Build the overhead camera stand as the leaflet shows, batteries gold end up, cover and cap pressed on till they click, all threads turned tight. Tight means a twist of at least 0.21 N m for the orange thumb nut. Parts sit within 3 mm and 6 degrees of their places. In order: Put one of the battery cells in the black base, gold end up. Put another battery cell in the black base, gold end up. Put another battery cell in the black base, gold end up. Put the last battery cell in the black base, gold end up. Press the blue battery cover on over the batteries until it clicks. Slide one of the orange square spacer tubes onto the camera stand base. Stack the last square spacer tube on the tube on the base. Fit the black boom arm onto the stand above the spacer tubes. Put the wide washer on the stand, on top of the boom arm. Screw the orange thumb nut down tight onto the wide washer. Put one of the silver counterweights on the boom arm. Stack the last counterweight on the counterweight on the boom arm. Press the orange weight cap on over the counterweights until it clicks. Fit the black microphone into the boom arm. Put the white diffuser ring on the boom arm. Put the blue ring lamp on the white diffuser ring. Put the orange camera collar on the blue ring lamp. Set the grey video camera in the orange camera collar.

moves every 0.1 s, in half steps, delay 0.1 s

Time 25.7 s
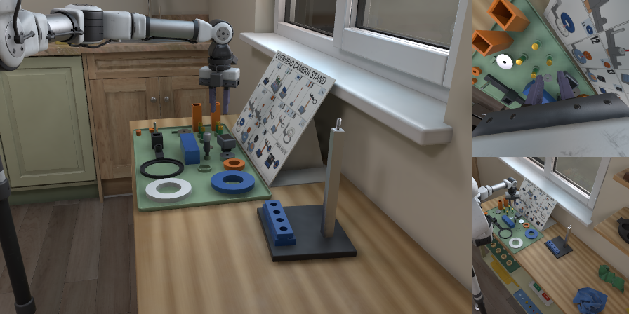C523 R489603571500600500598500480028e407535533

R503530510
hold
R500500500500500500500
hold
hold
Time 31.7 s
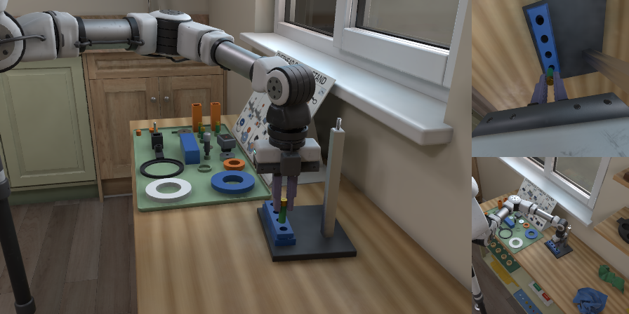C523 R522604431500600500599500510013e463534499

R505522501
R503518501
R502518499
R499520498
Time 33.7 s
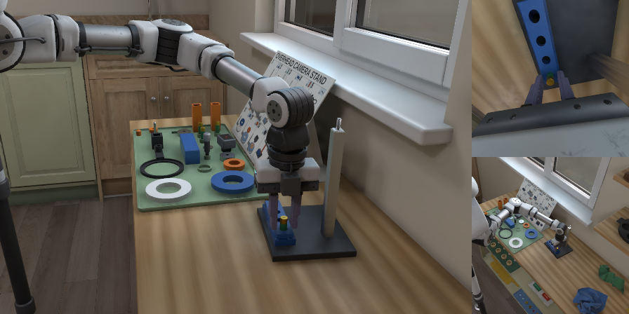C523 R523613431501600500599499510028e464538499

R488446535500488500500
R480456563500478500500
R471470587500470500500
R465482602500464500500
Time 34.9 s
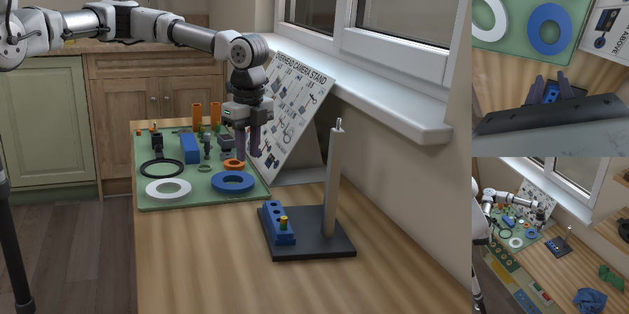C523 R506598480501600500576499565028e428529527

R465494609500462500500
R464498608500462500500
R464500608499462503500e433506517
R462502609501464502500
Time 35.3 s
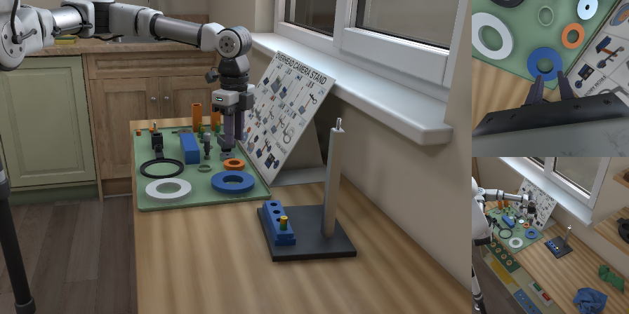C523 R497597505501600500553500585028e409528533

R464504608500464500500
R464508608500462500500
R464510608500462500500
R464512608501462502500
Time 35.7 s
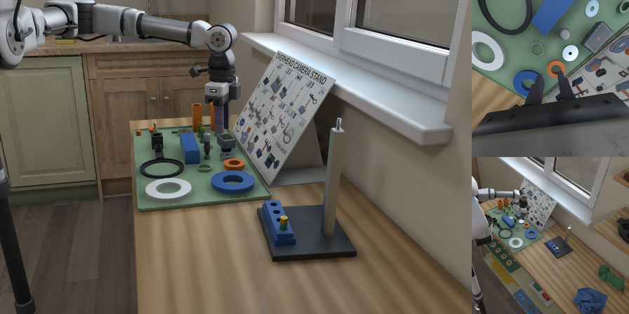C523 R490598526501600499529500596028e398529534

R465514609501462502500
R465514609500462500500
R464516608500462500500
R465516605500462500500
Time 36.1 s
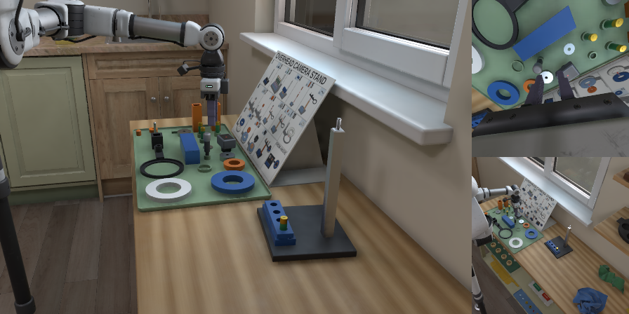C523 R483601548500600499503501600028e393530535

R467516601501464502500
R473520584503472501500
R482528555502482499500
R491528528502490499500
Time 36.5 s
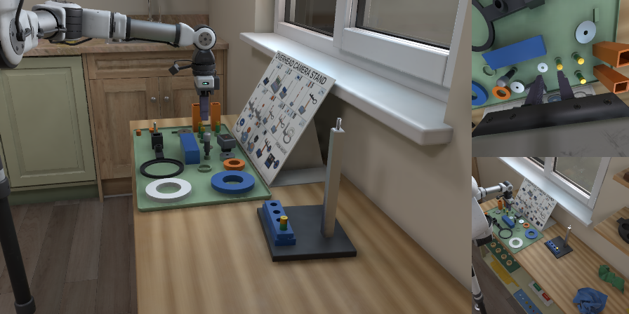C523 R476605567500600499480501598028e393533534

R497516511
hold
hold
hold
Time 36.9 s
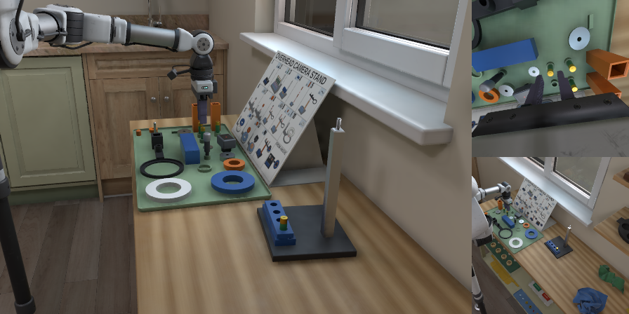C523 R475608569500600500477500597028e393534534

R502512499
R504526500
R504536500
R503538501
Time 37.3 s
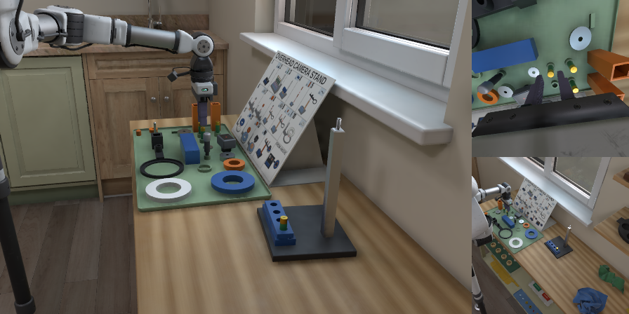C523 R476611569500600500477500597028e394536534

R500532500
R500524500
R500512500
hold
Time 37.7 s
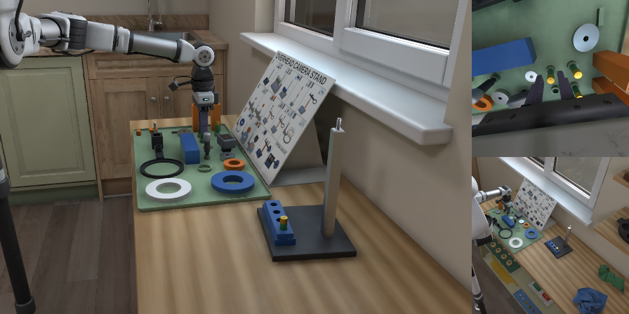C523 R476617569500600500477500597028e395539534

hold
R498500501500500500472
hold
hold
hold
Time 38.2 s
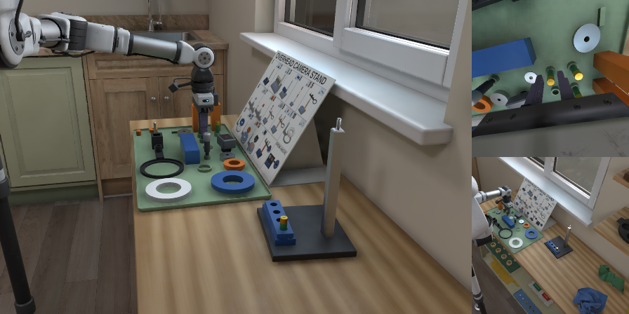C523 R476617569500600500477500597023e394539534

hold
hold
R500496500
R500480500
R502460499e491486501
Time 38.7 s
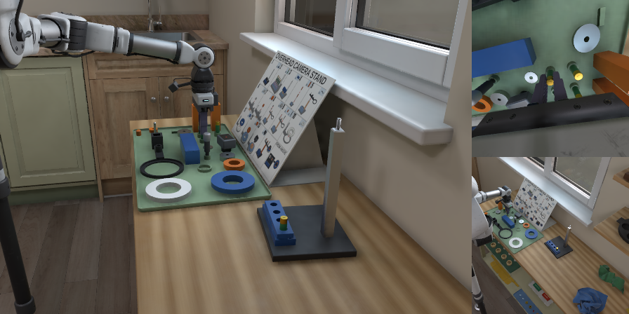C523 R476616569500600500477500597013e394539534

R505432492500498500500
R509416480500494500500
R520412460500486500500
R530422438498480501500
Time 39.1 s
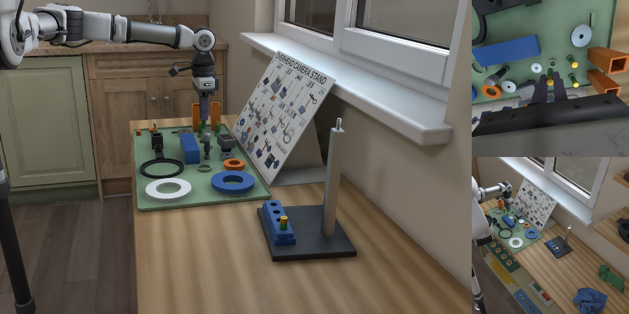C523 R477603567500600500475500597013e393533534

R541438420498474501500
R546452412500470500500
R546462405500468500500
R546464405500468500500
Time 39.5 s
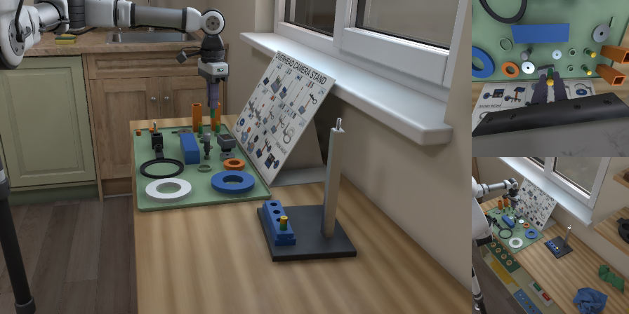C523 R487590548500600500454500589013e397524534

R546466405498468501500
R545470403498468501500
R543474400499466498500
R542478398499466498500
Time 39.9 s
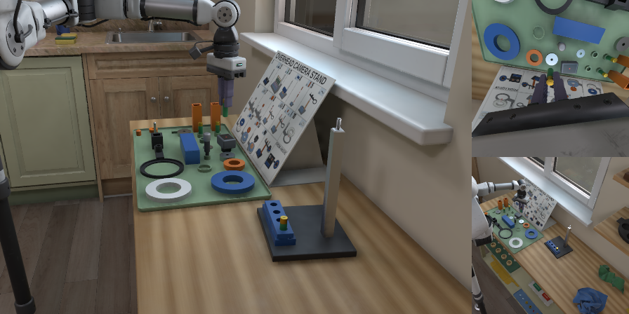C523 R496583529500600500435500576013e405520533

R542484398500466500500
R541490397500468500500
R538496396500466500500
R535500395500466500500e557500482
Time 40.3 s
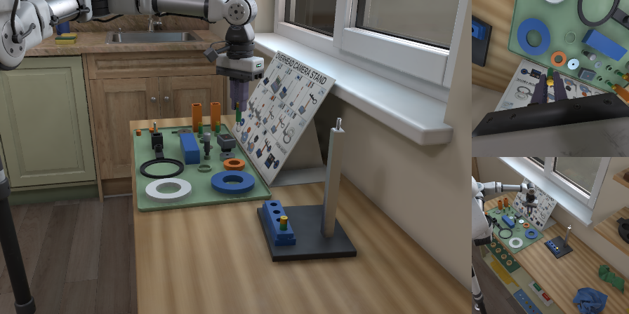C523 R503581510500600500421500562013e413517531

R533506394500466500500
R532512393499468498500
R528518395499468498500
R526522396500468500500
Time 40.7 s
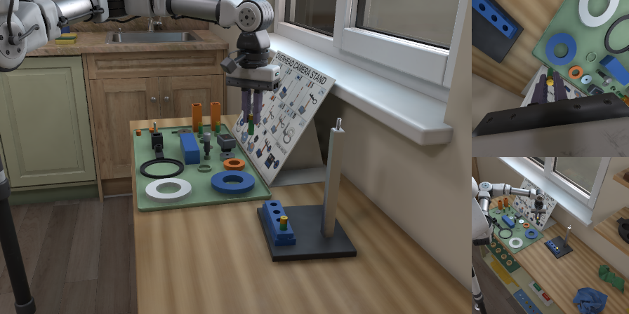C523 R510583489500600500409500542013e426517527

R525526394500468500500
R525530394500468500500
R524532395497468499500
R522530396497468499500
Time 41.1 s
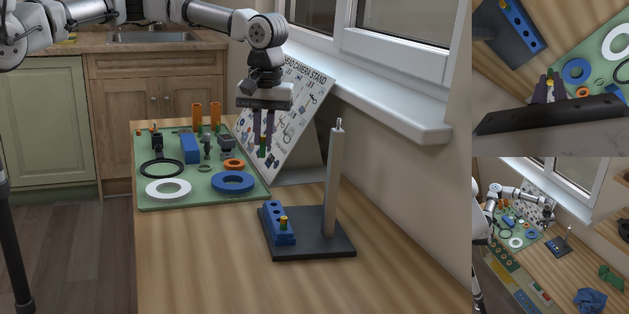C523 R516589465500600500402500518013e443519518

R522530396500468500500
R523532398500468500500
R521540406500472500500
R517546423499476498500
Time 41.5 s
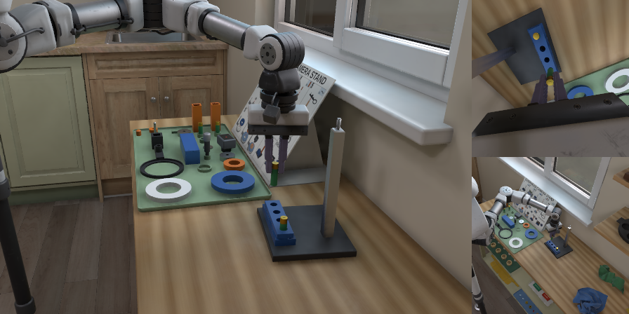C523 R520595447499600500400499498013e453521510

R509548453499486498500e529532471
R504546484e513534487
R502528499
R500512500500500500500
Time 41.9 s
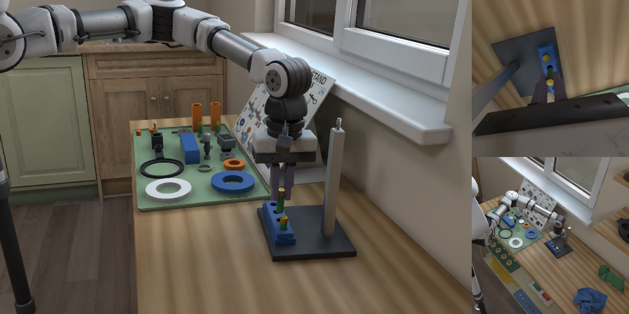C523 R522604439500600500401500490013e460527503

R500500500
hold
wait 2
R501508502499500498500
R502516503
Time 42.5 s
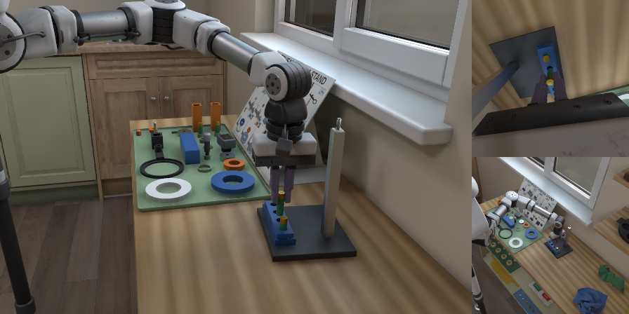C523 R522605439500600500401500489013e460528503

R501520502499500498500
R501516502
R500518500
R500522500
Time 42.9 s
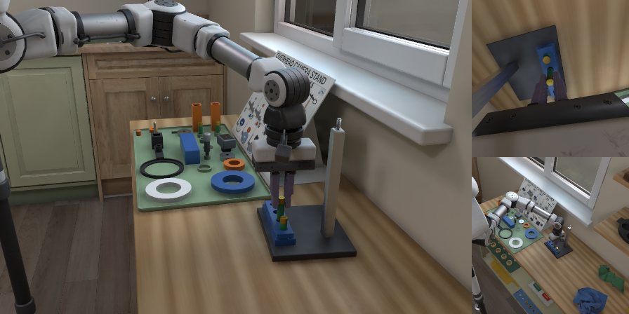C523 R522608439501600499401501489013e460530503

R500528500
R500528500
R500518500
hold
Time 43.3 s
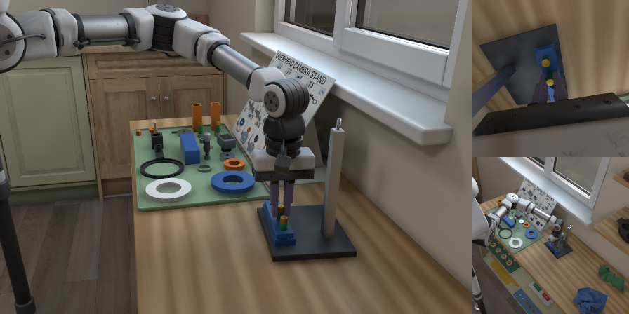C523 R522613439501600499401501489013e460532503

hold
hold
R500500500500500500515
hold
hold
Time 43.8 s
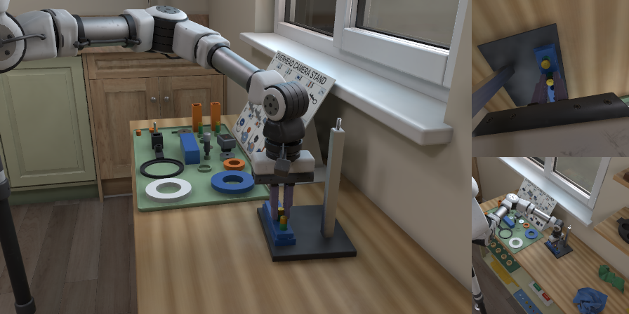C523 R522614439501600500401501489014e460533503

hold
hold
hold
R500490500
R500470500
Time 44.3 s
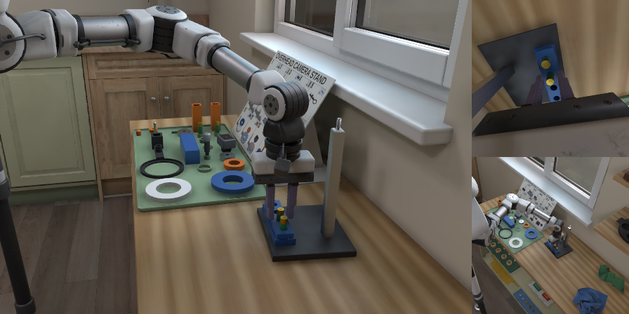C523 R522613439501600499401501489028e460532503

R497452514
R492444537
R486452566
R480466591
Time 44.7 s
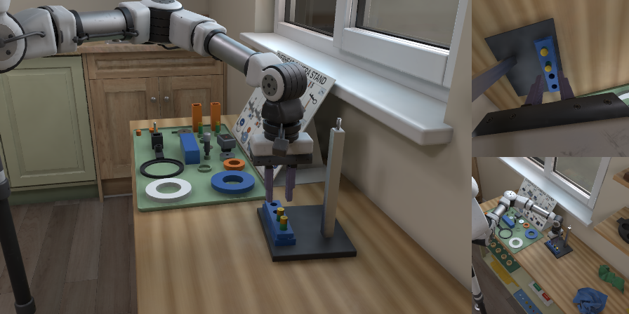C523 R520603446501600499401501489028e456526508

R476480608
R476486612
R476486612
R476488612501498502500
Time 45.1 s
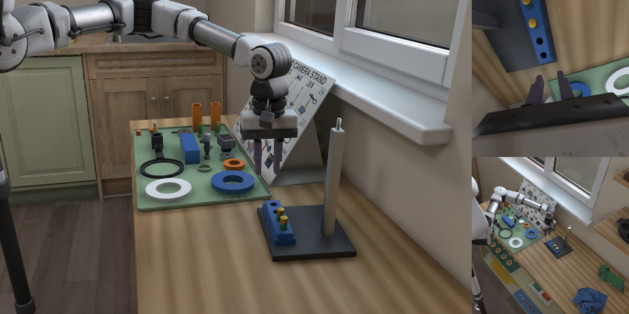C523 R516600468501600499401501489028e442523519

R474490613
R474492613
R474494613e433502533
R474496613
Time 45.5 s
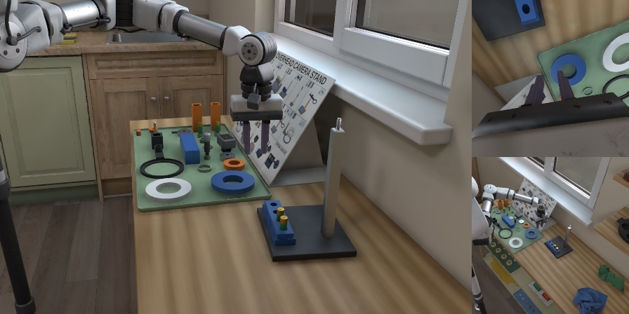C523 R510598491501600500401501489028e428522527

R474498613
R473498611
R472502612
R472504612
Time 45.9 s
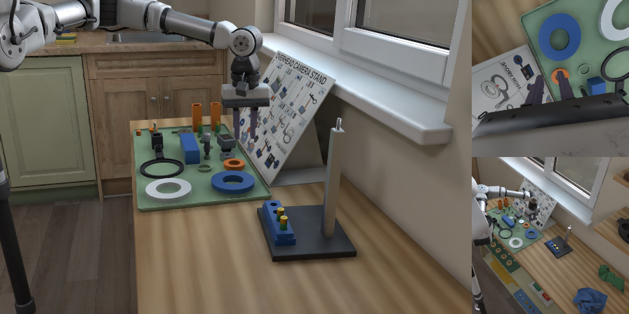C523 R504598514501600499401501489028e416522531

R474506613
R473506611
R472508612
R472510612501498502500
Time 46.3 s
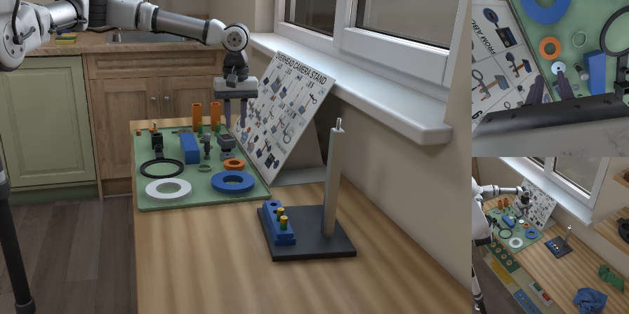C523 R499599536501600499401501489028e409524533

R473512611
R472512612
R472510612
R471510611
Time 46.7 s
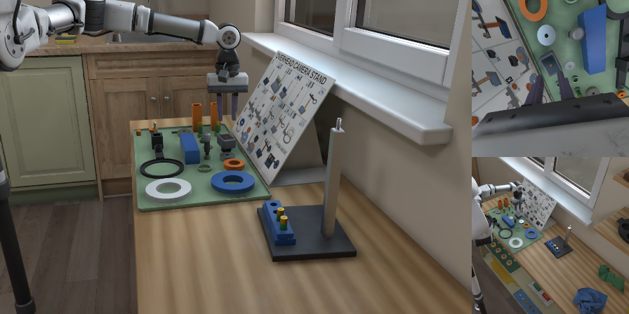C523 R494601556500600499401500488028e407526533

R474512609
R474512609
R479516589
R485526558
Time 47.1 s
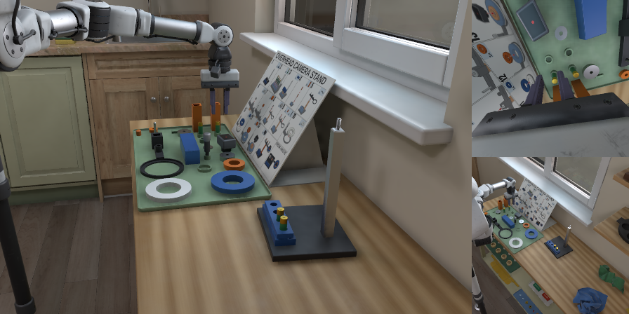C523 R488603578500600499401500488028e410530533

R494528529
hold
hold
hold
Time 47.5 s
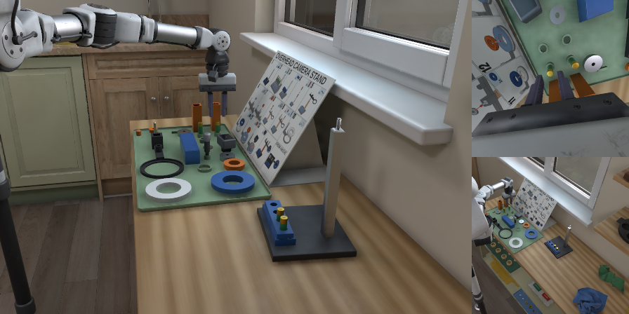C523 R486608584500600499401500488028e414534532

hold
R501512502
R499524503
R499536503
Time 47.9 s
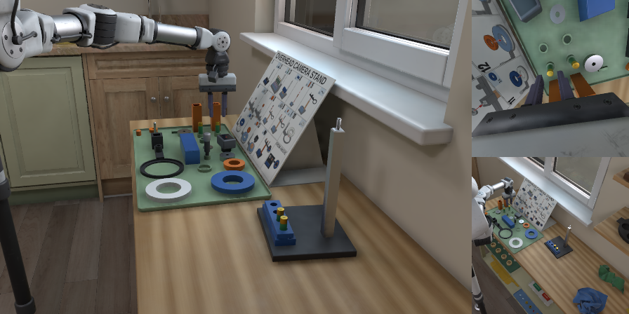C523 R486609584500600500401500488028e414534532

R501540502
R503536501
R503524501
R500512500
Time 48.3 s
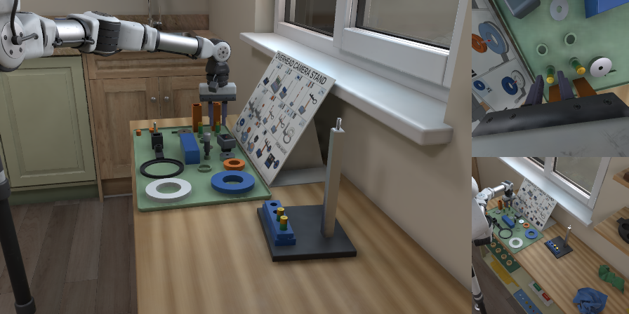C523 R487616584500600500401500488028e416538531

hold
hold
hold
R500500500500500500472
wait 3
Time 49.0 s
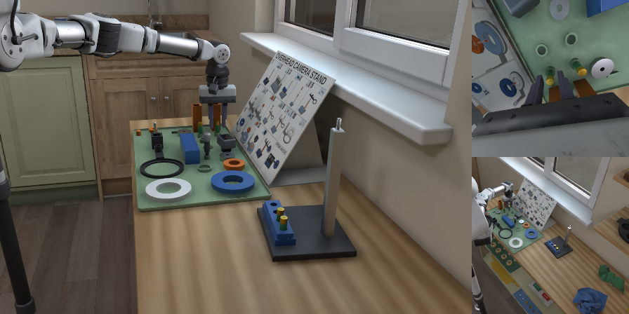C523 R486617584500600500401500488028e416539531

hold
hold
R500488500
R500470500
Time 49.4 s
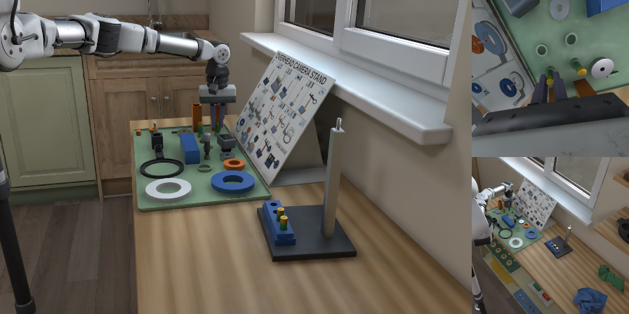C523 R486617584500600500401500488013e416539531

R504452484
R510446454
R518448424
R521456406e467466508
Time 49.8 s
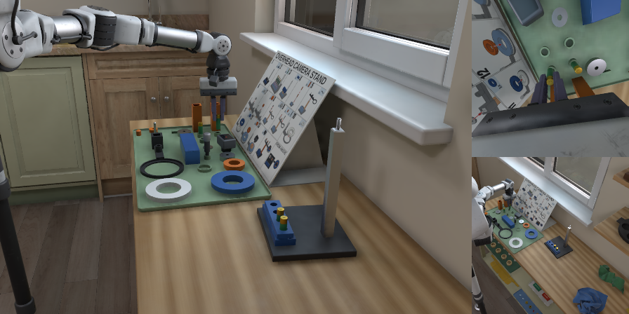C523 R488608579500600500401500488013e410531533

R524464395e475476505
R524470392
R524472392
R525476390
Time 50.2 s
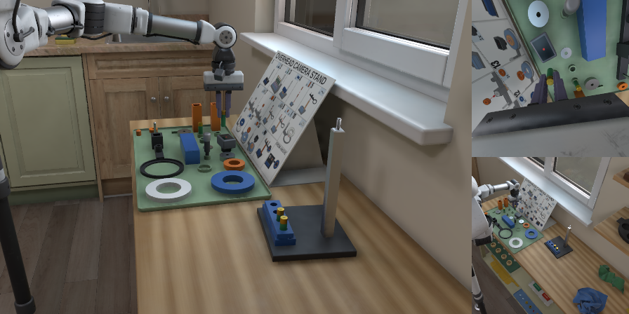C523 R493600558500600500401500488013e406526533

R527476389
R527480389
R528482390
R528484390
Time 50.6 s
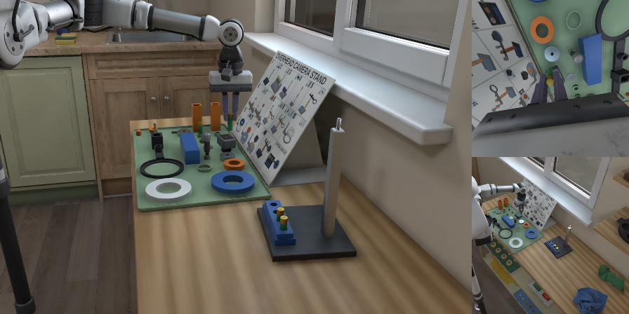C523 R498596536500600500401500488013e409522533

R528488390
R528490390
R528494390
R528496390
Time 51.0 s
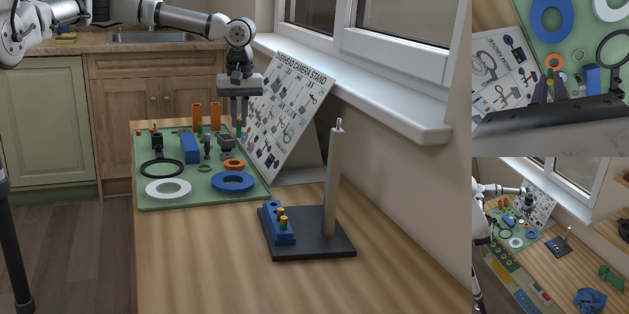C523 R504593514500600500401500488013e417520530

R528500390498502501500
R528502390
R528504390
R527504389
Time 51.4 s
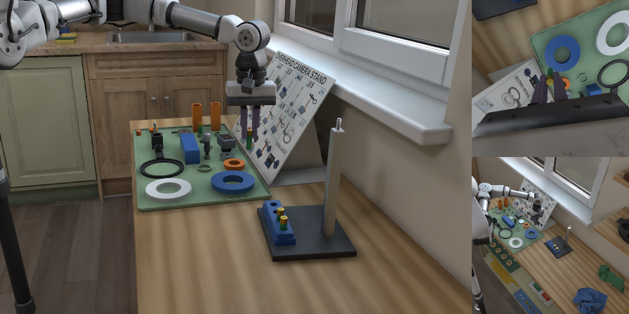C523 R510593491499600500401499489013e429519526

R528504390
R528506390
R528506390e570510454
R528506390e572514448
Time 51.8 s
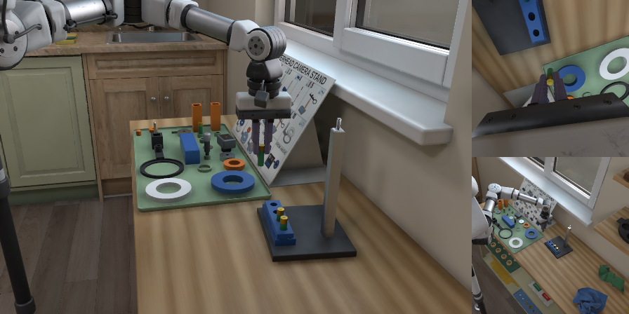C523 R515594472499600500401499489013e440519520

R527512398
R525524408
R517540434
R508546467
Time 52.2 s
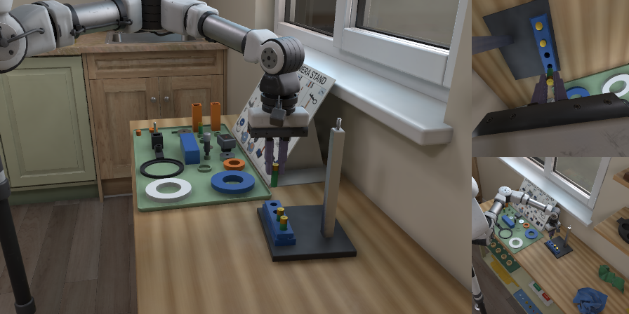C523 R520597451499600500401499489013e453522510

R500538493
R498520501
hold
R500500500
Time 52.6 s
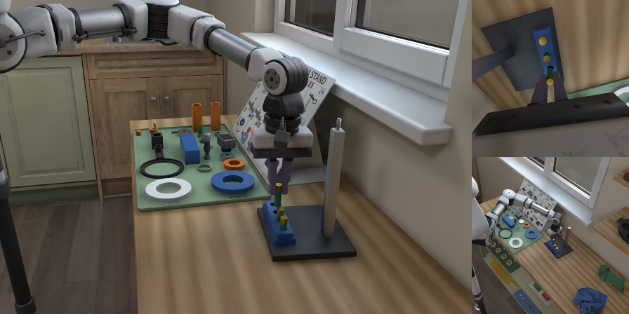C523 R521604447499600499401499489013e456526507

hold
R501502502
R501510502502502499500
R499518503
R498520501501502497500
